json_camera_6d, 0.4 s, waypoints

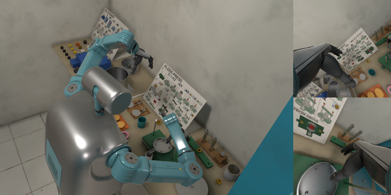R 167 254 1467, -27 72 64, 95 7 32, 86, tips 15 -4 124, 24 97 126, 6 97 125. L -25 -153 1371, -11 73 67, -82 31 -47, 96, tips 15 12 123, 23 -106 124, 6 -106 125. Base. Camera 1264, 10 -73 -68
{"right": {"position": [0.167, 0.254, 1.467], "rotation": [-0.186, -0.691, 0.699, 0.946, 0.067, 0.319], "gripper": 0.086, "thumb": [0.015, -0.004, 0.124], "index": [0.024, 0.097, 0.126], "middle": [0.006, 0.097, 0.125]}, "left": {"position": [-0.025, -0.153, 1.371], "rotation": [0.558, 0.603, -0.570, -0.823, 0.315, -0.473], "gripper": 0.096, "thumb": [0.015, 0.012, 0.123], "index": [0.023, -0.106, 0.124], "middle": [0.006, -0.106, 0.125]}, "base": [0.000, 0.000, 0.000]}

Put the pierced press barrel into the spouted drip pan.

{"right": {"position": [0.303, 0.299, 1.424], "rotation": [-0.028, -0.690, 0.724, 0.979, 0.129, 0.161], "gripper": 0.086, "thumb": [0.015, -0.004, 0.124], "index": [0.024, 0.097, 0.125], "middle": [0.006, 0.098, 0.125]}, "left": {"position": [-0.025, -0.153, 1.371], "rotation": [0.558, 0.603, -0.570, -0.823, 0.315, -0.473], "gripper": 0.096, "thumb": [0.015, 0.012, 0.123], "index": [0.023, -0.106, 0.124], "middle": [0.006, -0.106, 0.125]}, "base": [0.000, 0.000, 0.000]}
